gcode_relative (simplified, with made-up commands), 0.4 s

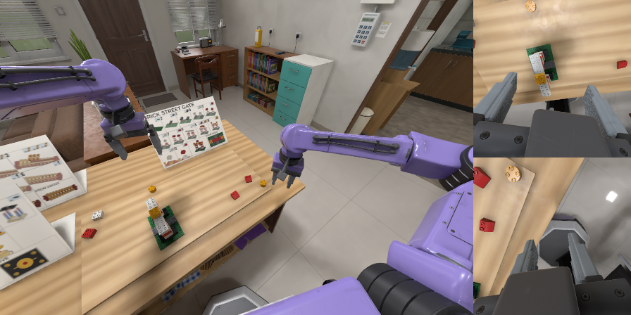R 434 -274 188, 0 0 -100, -53 -85 0, 45. L 560 177 335, 0 0 -100, 0 -100 0, 94. Base. Camera 129 -21 672, 69 -18 -70, -25 -97 0

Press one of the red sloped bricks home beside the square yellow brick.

T1 G91 G1 X-13.7 Y-33.3 Z36.4 A0.0 B0.0 C8.5 S44.7
T2 G91 G1 X-4.7 Y-35.8 Z-30.4 A-0.1 B0.0 C-19.8 S40.9
